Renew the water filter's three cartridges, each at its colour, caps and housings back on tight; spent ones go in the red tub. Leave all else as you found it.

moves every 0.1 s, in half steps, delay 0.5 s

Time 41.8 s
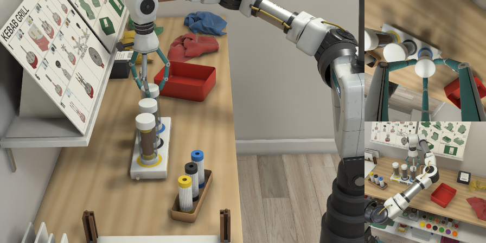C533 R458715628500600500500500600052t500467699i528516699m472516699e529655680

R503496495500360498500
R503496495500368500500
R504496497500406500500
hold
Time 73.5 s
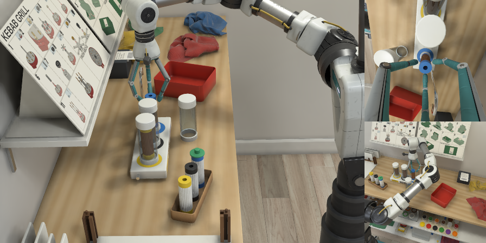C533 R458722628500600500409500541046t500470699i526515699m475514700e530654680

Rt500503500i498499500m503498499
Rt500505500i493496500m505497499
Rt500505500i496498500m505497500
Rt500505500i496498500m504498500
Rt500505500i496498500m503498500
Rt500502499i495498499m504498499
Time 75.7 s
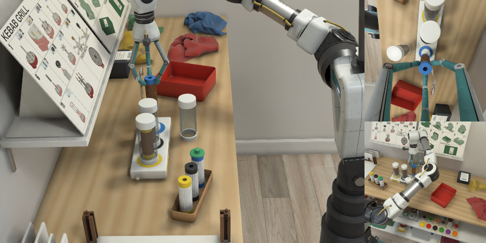C533 R459705631500600500409500541031t500478699i519511699m482511699e532649679

R549526630
R551528628e570534567
R550528626e567532559
R550528626e564534553
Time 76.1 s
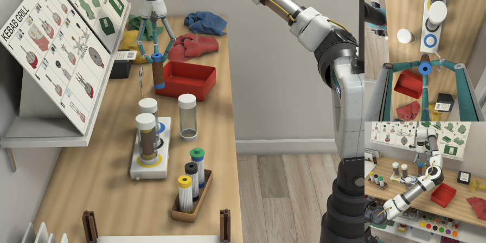C533 R465696649500600500409500542031t500478699i519511699m482511699e541646688

R548528626e564540550
R549532628e561536544
R548532626
R548532624502502500500
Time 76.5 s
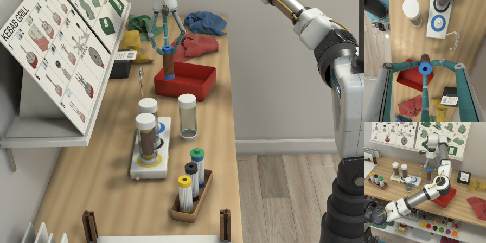C533 R473701671500600499409500542031t500478699i519511699m482511699e552652701

R547532617
R538530594
R528524567
R517514536
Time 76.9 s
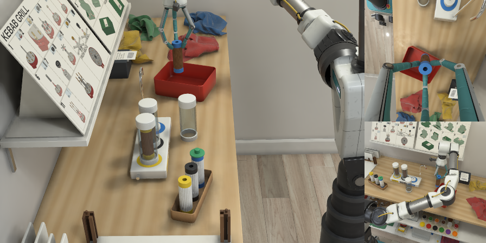C533 R480706693500600499409500542031t500478699i519511699m482511699e563657710

hold
hold
hold
hold
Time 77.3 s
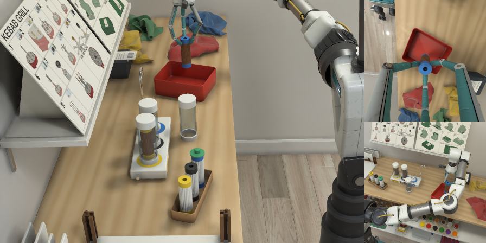C533 R487712713500600499410500543031t500478699i519511699m482511699e572663715

R501512496
R501532496
R502560498
R502578498
R504580497
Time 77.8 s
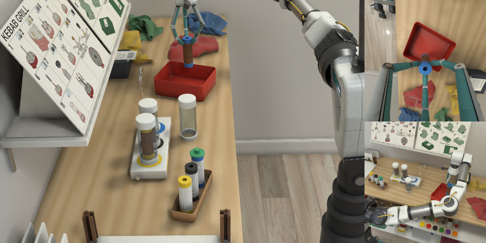C533 R488714716500600500410500543031t500478699i519511699m482511699e574665717

R504570497
R502550498
R502532498
R502516498
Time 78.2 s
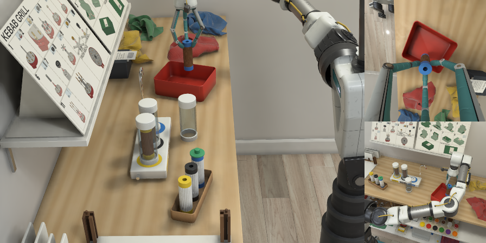C533 R488718716500600500410500543031t500478699i519511699m482511699e575667717

hold
hold
hold
Rt500504499i493496498m506496498
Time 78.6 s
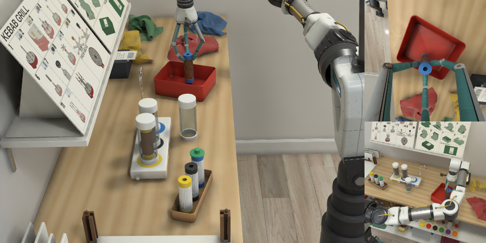C533 R488731716500600500410500543031t500478699i519511699m482511699e577671718

Rt500500501i500500501m500500501
Rt500499500i501500500m499501500
Rt500499500i501501500m499501500
Rt500498499i502501499m499501499
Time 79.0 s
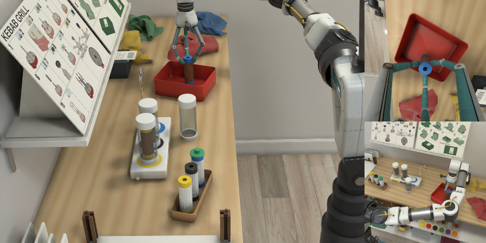C533 R488734716500600500410500543031t500478699i519511699m481510699e577672719

Rt500498500i502501500m498501500
Rt500493500i506504500m493504500
Ri506504500
Rt500495500m495503500
Ri502501500
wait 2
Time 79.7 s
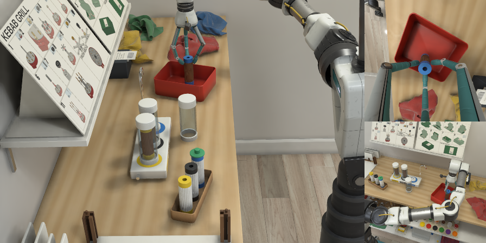C533 R488734716500600500410500543038t500474699i522512699m478512699e577672719

R504490497
R504480497e500492498
R504468497e495486497
R501460496
R501454482500502500500
R503448453500504500500
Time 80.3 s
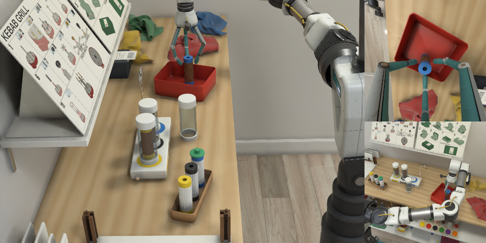C533 R488734716500600500410500543051t500468699i528516699m472516699e577672719

R505446419500506500500
R504452388500508500500
R504462370500508500500
R505472364500508500500e476478487
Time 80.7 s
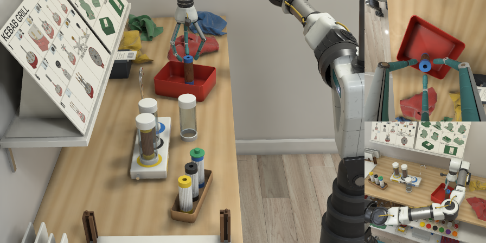C533 R488729716500600500410500543051t500468699i528516699m472516699e577670718

R507478362500508498500e469476484
R506480360498508500500e465472481
R506484360498508500500e460472477
R504486360498508500500
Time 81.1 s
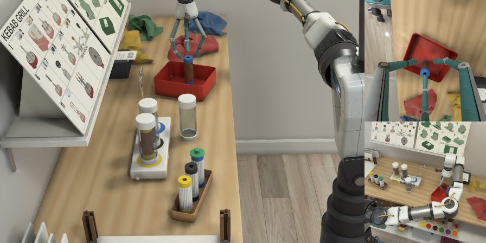C533 R488721703500600500411499546052t500468699i528516699m472516699e575668717

R506486360498510500500
R506488360498510500500
R506488360498508500500
R506490360500508498500e441464454
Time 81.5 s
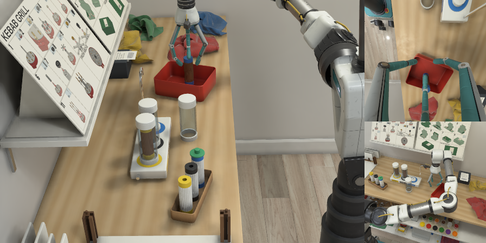C533 R489717680500600501414499550052t500468699i528516699m472516699e570663715

R504490360498508500500
R504490360500508500500
R506490360498508500500
R506492360498508500500e436468432
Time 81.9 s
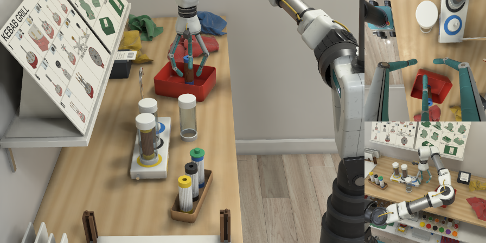C533 R490716657500600501416499555052t500468699i528516699m472516699e562658709

R506494360498510500500e437470428
R506496360498510500500e438468420
R506498360498508500500e439472414
R504498360498508500500e441476409
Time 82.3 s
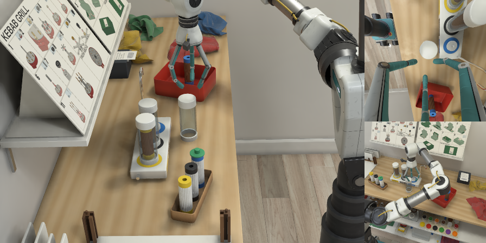C533 R491714633500600501419499559052t500468699i528516699m472516699e551651700

R504500360498508500500e444478405
R506500360498508500500
R507506362500508500500
R507510362500508502500
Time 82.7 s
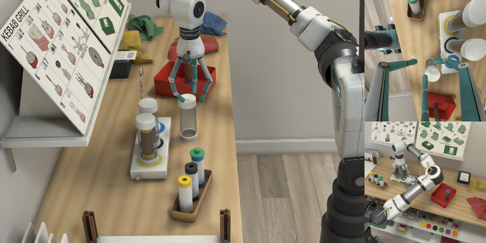C533 R492714610500600501422500563052t500468699i528516699m472516699e540645687

R506518372498508502500e459496399
R506526388498508502500e467502412
R505528419498508500500e476504433
R503524451e483512464
